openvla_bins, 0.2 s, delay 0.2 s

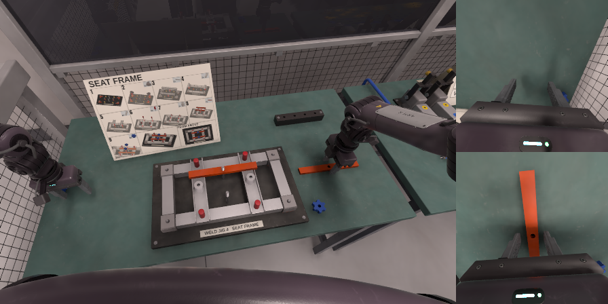R 379 48 823, 0 57 82, 15 82 -56, 48. L -492 132 715, 0 56 83, -97 20 -14, 66. Base. Head 3 56. Camera 710, 0 -56 -83

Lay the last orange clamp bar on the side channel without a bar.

128 129 128 128 128 128 111 128 128 128 128 128 128 153 128 128 128 128 128
